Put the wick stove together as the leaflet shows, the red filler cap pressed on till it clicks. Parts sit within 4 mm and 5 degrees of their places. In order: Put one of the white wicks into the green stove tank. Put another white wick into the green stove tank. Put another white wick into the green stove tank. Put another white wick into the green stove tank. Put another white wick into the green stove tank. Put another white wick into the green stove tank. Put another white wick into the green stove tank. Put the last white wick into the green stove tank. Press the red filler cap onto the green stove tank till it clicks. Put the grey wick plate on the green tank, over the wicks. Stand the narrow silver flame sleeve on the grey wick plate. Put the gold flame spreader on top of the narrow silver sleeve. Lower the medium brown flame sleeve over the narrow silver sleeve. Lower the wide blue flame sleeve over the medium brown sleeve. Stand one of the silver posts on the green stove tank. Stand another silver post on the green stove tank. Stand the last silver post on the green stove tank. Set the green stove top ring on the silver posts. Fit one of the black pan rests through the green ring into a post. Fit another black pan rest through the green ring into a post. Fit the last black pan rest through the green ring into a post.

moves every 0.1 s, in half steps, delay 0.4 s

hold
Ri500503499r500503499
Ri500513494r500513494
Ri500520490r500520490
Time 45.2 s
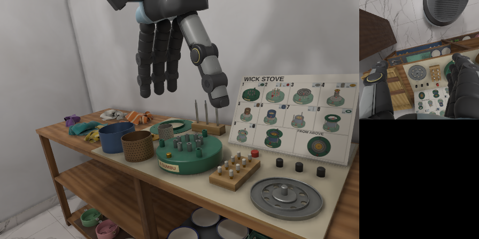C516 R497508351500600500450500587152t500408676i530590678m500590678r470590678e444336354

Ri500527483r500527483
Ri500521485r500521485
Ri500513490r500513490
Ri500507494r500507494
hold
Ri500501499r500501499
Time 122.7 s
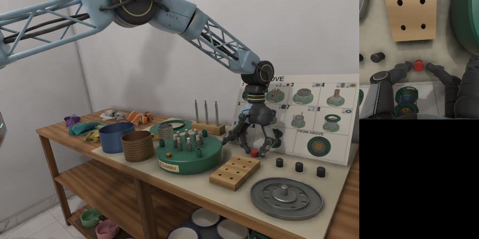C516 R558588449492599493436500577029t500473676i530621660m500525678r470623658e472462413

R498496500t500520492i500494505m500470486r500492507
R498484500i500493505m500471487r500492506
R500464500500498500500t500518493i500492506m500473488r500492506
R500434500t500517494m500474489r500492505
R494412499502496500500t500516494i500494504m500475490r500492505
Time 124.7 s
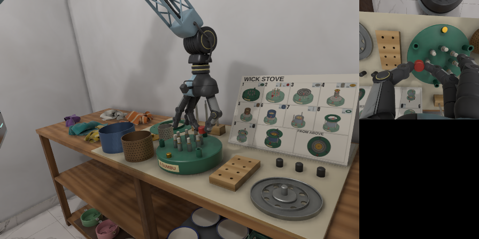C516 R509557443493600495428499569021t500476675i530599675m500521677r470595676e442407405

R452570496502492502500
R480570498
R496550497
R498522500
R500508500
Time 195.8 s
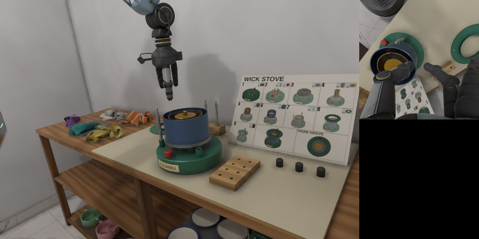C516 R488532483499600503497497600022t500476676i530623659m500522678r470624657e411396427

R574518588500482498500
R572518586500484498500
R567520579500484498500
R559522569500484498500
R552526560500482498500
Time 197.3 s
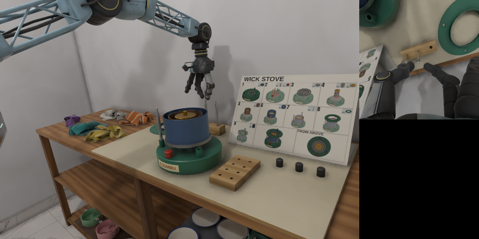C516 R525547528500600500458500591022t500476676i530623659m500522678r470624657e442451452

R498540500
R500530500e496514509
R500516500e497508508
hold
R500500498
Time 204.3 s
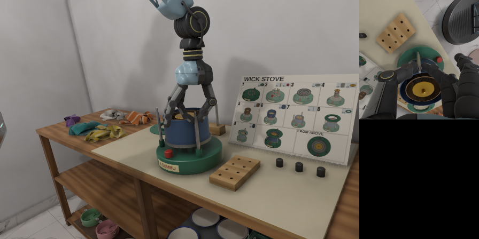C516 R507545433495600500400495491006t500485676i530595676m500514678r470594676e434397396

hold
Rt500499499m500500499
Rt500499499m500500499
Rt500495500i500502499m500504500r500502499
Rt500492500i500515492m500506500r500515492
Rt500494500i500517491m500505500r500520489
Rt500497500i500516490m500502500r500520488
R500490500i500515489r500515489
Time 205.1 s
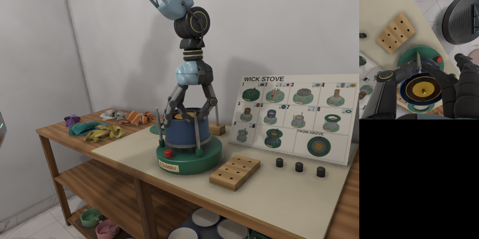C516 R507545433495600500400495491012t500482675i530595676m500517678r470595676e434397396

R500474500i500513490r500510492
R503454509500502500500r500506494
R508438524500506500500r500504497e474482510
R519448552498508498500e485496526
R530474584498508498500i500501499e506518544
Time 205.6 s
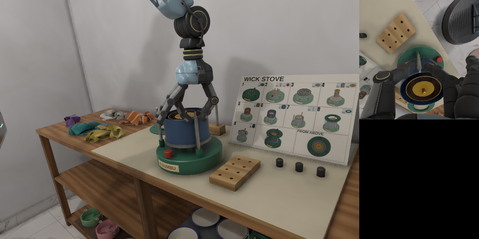C516 R507544433495600500400495491022t500476676i530618662m500522678r470619662e434397396

R538500606498508500500e527540556
R543512613500508500500e534550563
R541512613500508498500
R539512613501508496500
R539512613501508496500
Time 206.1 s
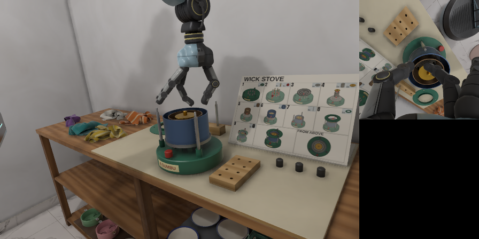C516 R512534449496600500400496498022t500476676i530624657m500522678r470625657e432398403

R541514613501508496500
R541512613501508496500
R541512613501510496500
R539514613500510498500
R539514613502508498500
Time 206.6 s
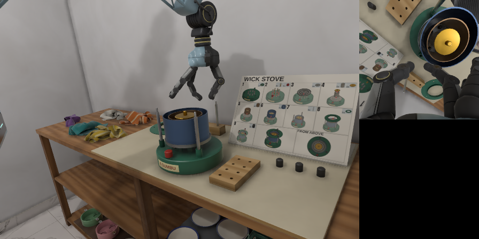C516 R521536475497600500400497504022t500476676i530624657m500522678r470625657e439410416

R538516606503506496500
R534518593501506496500
R528524580501508496500
R519532552
R510536522503504496500
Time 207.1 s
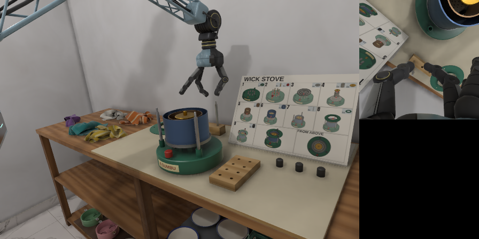C516 R532540506498600500401498512022t500476676i530624657m500522678r470625657e448436436

R504522503
R500508498
R500500500500500500500
hold
hold
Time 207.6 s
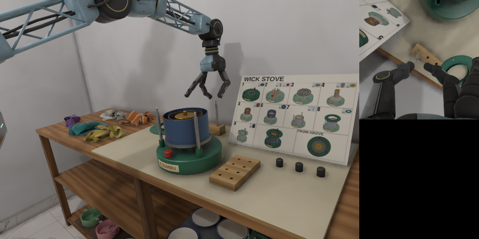C516 R536547517500600500401500517022t500476676i530624657m500522678r470625657e451452444

hold
R502510498
R503522496
R503538496
R500542498
R500540500
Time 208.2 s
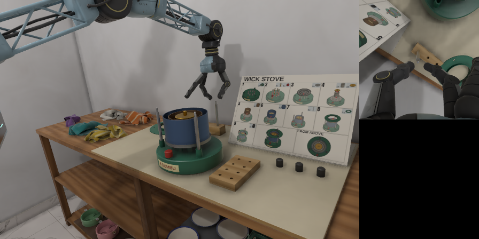C516 R536547518500600500401500517022t500476676i530624657m500522678r470625657e451453444

R500530500e499512508
R498518500
hold
hold
R502498498
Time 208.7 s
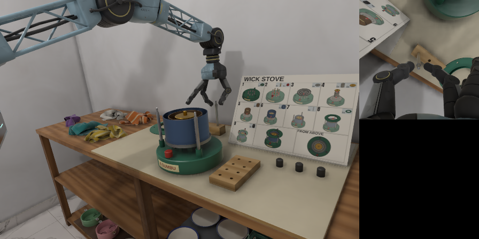C516 R537556517500600500401500517022t500476676i530624657m500522678r470625657e452457445

hold
Rt500503500m500496500
Rt500504500m500495500
Rt500504500m500495500
Rt500504500m500495500
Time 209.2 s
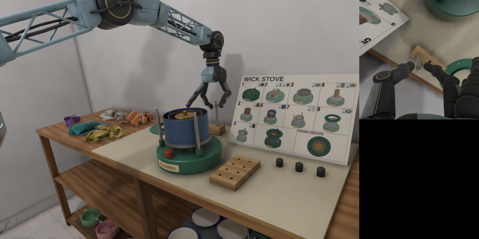C516 R537558517500600500401500517022t500476676i530624657m500522678r470625657e452457445

Rt500504500m500495500
Rt500504500m500495500
Rt500499500m500499499
Rt500504498i500498502m500492496r500498501
Rt500510496i500493506m500484493r500494505
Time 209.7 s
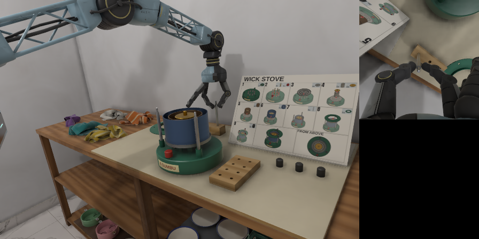C516 R537558517500600500401500517010t500481676i530624657m500515678r470625657e452457445

Rt500514494i500493506m500479490r500493506
R500490500i500492506m500480491r500492506
R500474500i500492506r500492506
R500450500i500492506r500492506
R500424500i500492505r500492505
R493418484i500492505r500492505
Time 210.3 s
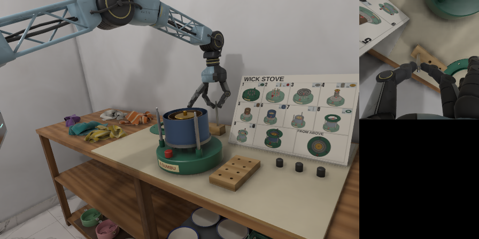C516 R537557517500600500401500517006t500483675i530617663m500512677r470617663e452457445

R477432457500500502500i500492505r500492505
R464452431i500492505r500492505
R456462417502500502500
R451466408
R448470401499500504500
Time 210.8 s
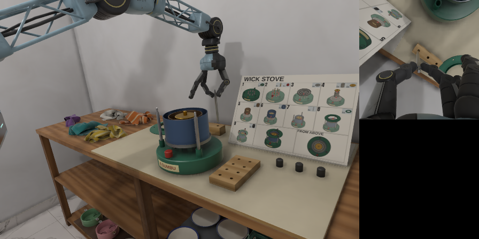C516 R535541514500600500401500517006t500483675i530605671m500512677r470605671e449445442

R447472399e459410444
R448482403499500504500e462422449
R451492410499500504500
R468512439
R488528474
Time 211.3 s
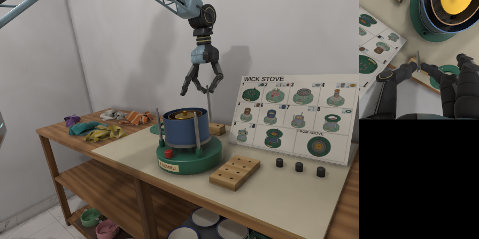C516 R523534490499600501401498517006t500483675i530599675m500512677r470599675e440417426

R500528500
hold
R500500500500500502500
hold
hold
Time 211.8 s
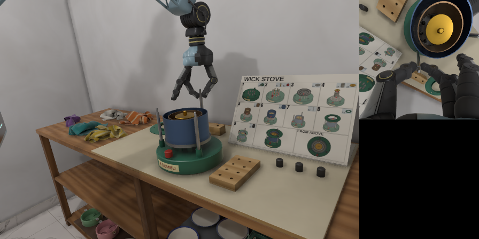C516 R516537478497600501402497517006t500483675i530599675m500512677r470599675e436409420

R502504498
R503508496500500502500
R505514497
R502516498
R500520500
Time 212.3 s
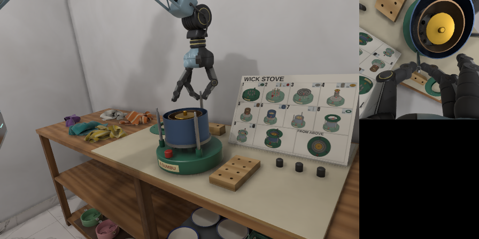C516 R516537478496600501402496517006t500483675i530599675m500512677r470599675e437410420

R500526500
R500530500
R500526500
R498514500
hold
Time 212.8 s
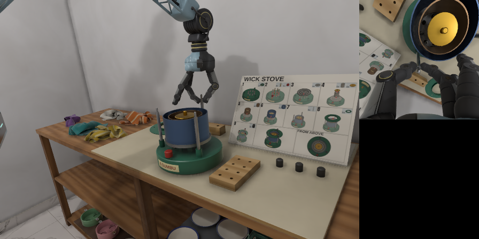C516 R517541478495600500402495517006t500483675i530599675m500512677r470599675e439412420

hold
Rt500510496m500485494
Rt500503499m500495498
Rt500499500m500501500
hold
Rt500499500
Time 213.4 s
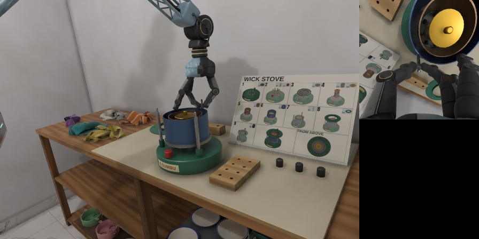C516 R517545478495600500402495517007t500483675i530599675m500513677r470599675e440414421

Rt500499500m500500499
Rt500497500m500502500
Rt500495500m500504500
hold
Rt500498500i500511493m500504500r500512493
R500498500i500518488m500503500r500518488
R500490500t500500501i500519487m500503501r500518487
R500478500i500514489r500512491
R500460500i500509493r500509493
R502450500r500506495
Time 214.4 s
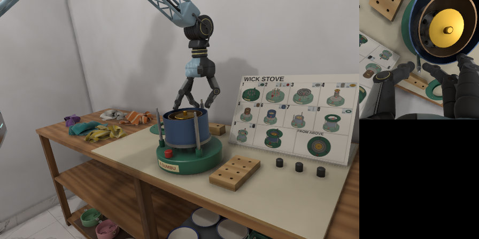C516 R516545478495600500402495517019t500477675i530605672m500519677r470606671e440414421

R500454500
R500470500t500499500i500500499
R500484500
Ri500502498
hold
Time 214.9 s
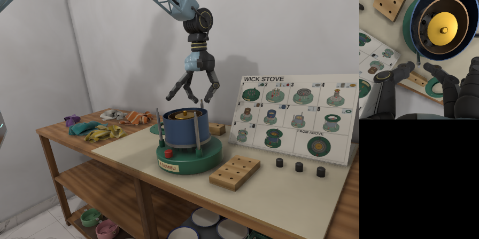C516 R517537478495600501402495517021t500477676i530624657m500521678r470623658e438410419

hold
Rt500497501i500502498m500504501r500499501
Rt500480506i500494505m500520505r500491507
Rt500461507i500481513m500537505r500479515
Rt500444501i500473516m500554501r500472518
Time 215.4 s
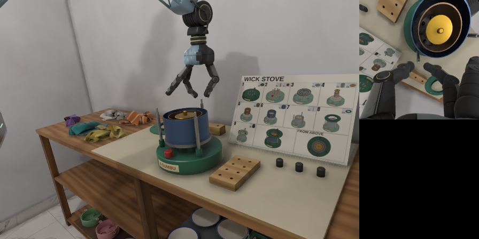C516 R517534478495600501402495517022t500476676i530622659m500521678r470624657e437409419

Rt500451495i500479511m500546496r500476513
Rt500469494i500490503m500531494r500485507
Rt500483494m500515495
Rt500490496i500502497
Ri500502498
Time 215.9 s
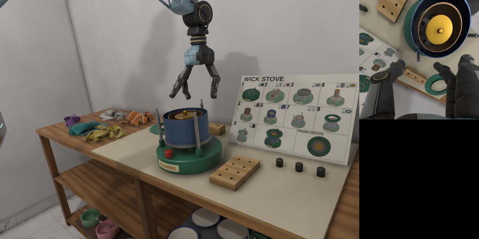C516 R517534478495600500402495517094t500441684i530601674m500559685r470605671e437409419

R500492500500504500500t500497499
R500480502500508500500e487492504
R492484523500512498500e483494517
R476506557500518498500
R464532587500520498500
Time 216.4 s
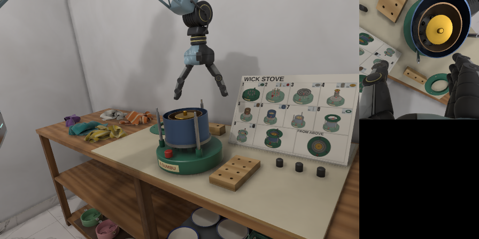C516 R516534478495600500402495517152t500407676i530591678m500591678r470591678e437409419

R460548599498518500500
R460550599498516500500
R458552598500518498500
R458552598500520498500e482544568
R459552596500520498500e480548569
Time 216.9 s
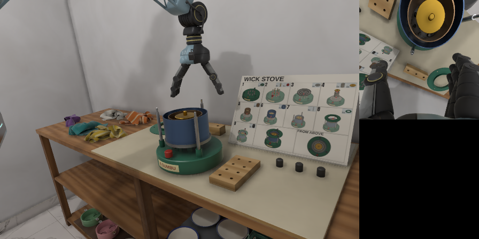C516 R512536490496600501405496531152t500407676i530591678m500591678r470591678e434413428

R460554599500518498500
R461554597501520496500
R461552597500520498500
R460552599500520498500
R461554597500518498500
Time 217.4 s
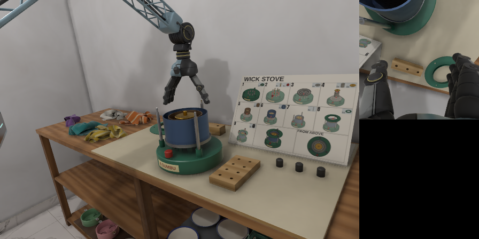C516 R501549515497600501411497546152t500407676i530591678m500591678r470591678e430425446

R459554596500518498500
R459552596502518498500
R461554597502516498500e473586560
R463558593500516498500e474598556
R464562587500520498500
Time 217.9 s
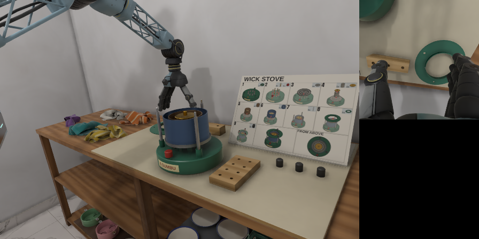C516 R491563540498600500421499561152t500407676i530591678m500591678r470591678e426443462

R475562563500520498500
R489552530500514498500
R499534508502508498500
R502514498
hold
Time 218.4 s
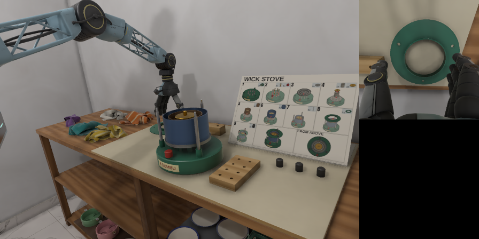C516 R482576561499600500430500572152t500407676i530591678m500591678r470591678e421463473

hold
hold
R500510498
R498518498
R498526498
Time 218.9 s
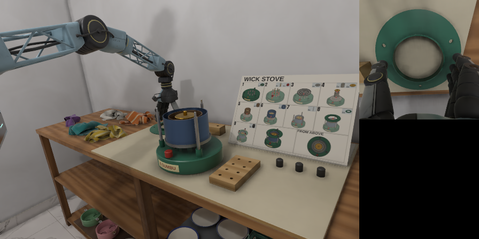C516 R480583565500600500436500577152t500407676i530591678m500591678r470591678e420471476

R500524498
R500516498
hold
hold
Rt500501500
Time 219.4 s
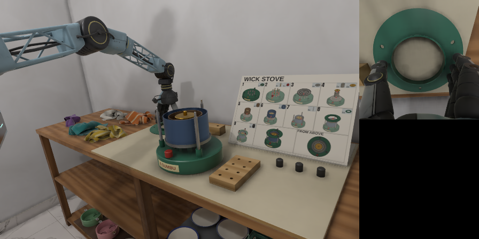C516 R480587565500600500436500577152t500407676i530591678m500591678r470591678e421474476

hold
R500500500t500504500i500496500m500496500r500496500
Rt500507500i500492500m500492500r500492500
Rt500509500i500490500m500490500r500490500
Rt500511500i500490500m500490500r500490500
Rt500498500i500490500m500490500r500490500
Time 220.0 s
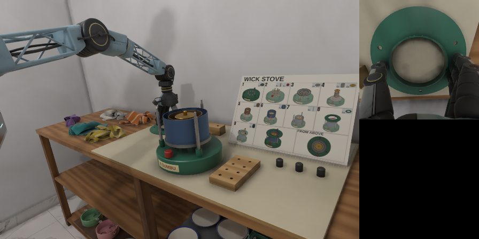C516 R480589565500600500436500577152t500407676i530591678m500591678r470591678e421474476

Ri500488501m500500501r500488501
Ri500488501m500501501r500487501
Rt500504501i500499500m500497501r500499500
Rt500515504i500497501m500491501r500497501
Rt500525506i500492502m500487502r500492502
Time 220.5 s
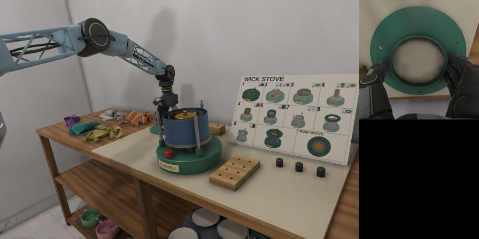C516 R480589565499600501436499577145t500413675i530578678m500581677r470578678e421474476

Rt500530506i500485503m500484503r500486503
Ri500484502r500485502
R500494500t500529505i500483502m500482503r500484502
R500480500
R500450500
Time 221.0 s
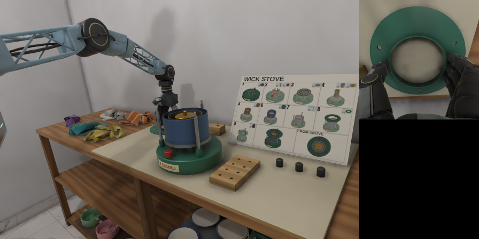C516 R480588565500600501436499577143t500413676i530574678m500579678r470575678e421474476

R500416498
R503396482
R508398457
R512408433
R513422417e491390458
R514432409
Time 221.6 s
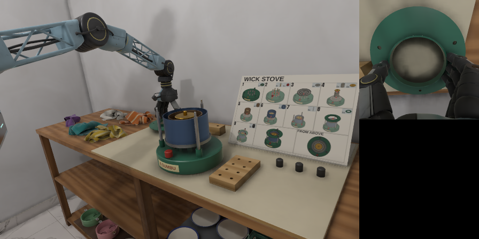C516 R480577565500600501436499577143t500413676i530574678m500579678r470574678e420463474

R515438403
R518440400
R518442400
R516442399
R516442399
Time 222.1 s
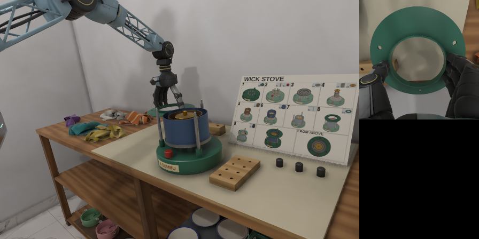C516 R483557546500600501436499577143t500413676i530574678m500579678r470574678e418435462

R518442400e490432443
R517444402
R517444402
R515442401
R517442402
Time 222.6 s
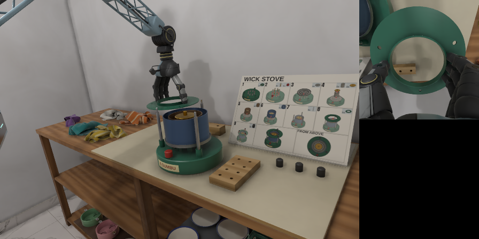C516 R487543521500600501436499577143t500413676i530574678m500579678r470574678e417414446

R515444401
R517444402
R517442402e482456444
R518444400
R516450399
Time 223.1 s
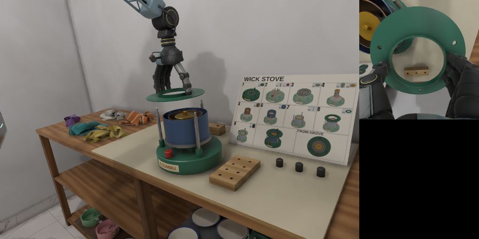C516 R492529496500600501436499577143t500413676i530574678m500579678r470574678e415400430

R515472401
R516506407
R512546431
R506580465
R501584492
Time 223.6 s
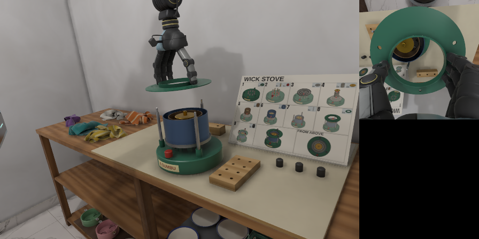C516 R496516470500600501436499577143t500413676i530574678m500579678r470574678e411389415

R498564502
R500534500t500528505m500481503e509514518
R500512498
hold
hold
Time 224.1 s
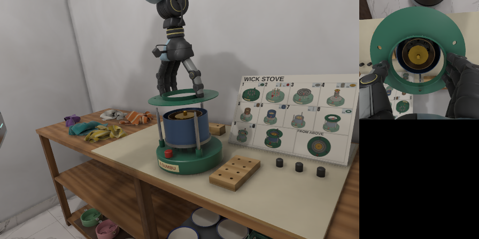C516 R498529459500600500436499577143t500413676i530574678m500579678r470574678e416392414

hold
hold
hold
R500502500500498500500
R500506500
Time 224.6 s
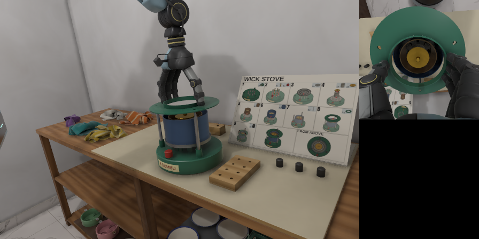C516 R498534459500600500436500577143t500413676i530574678m500579678r470574678e417394417

R500512500
R500512502
R500514500
R500512500
R498514500
R498512500
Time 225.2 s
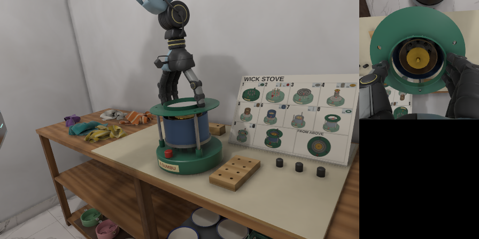C516 R498537459500600500435500576143t500413676i530574678m500579678r470574678e419395417

hold
hold
hold
R500500500t500514504i500492501m500490502r500492501
Rt500500501i500500501m500500501r500500501
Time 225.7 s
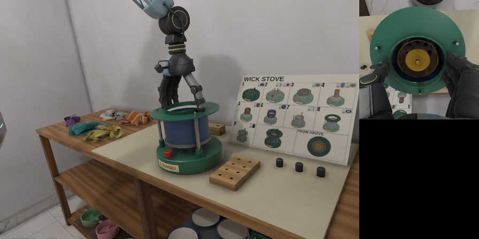C516 R498540459500600500435500576143t500413676i530574678m500579678r470574678e420396418

R500500500500500500500t500499500i500501500m500501500r500501500
Rr500501500
Rt500501500i500501500m500501500r500501500
Rt500499500i500501500m500501500r500501500
Rt500496500i500505500m500505500r500505500
Rt500494500i500512500m500507500r500512500
Rt500497500i500513500r500512500
Rt500500501m500504500r500508500
hold
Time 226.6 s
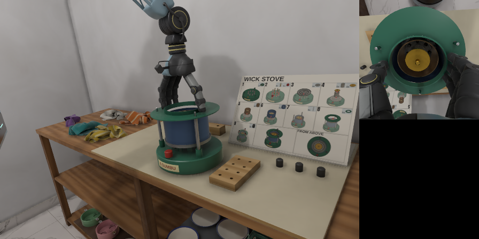C516 R498540459500600501435499576151t500409675i530578678m500583678r470578678e420396418

hold
R500494500t500501500
R500486500t500501500
R500478498
R500474498
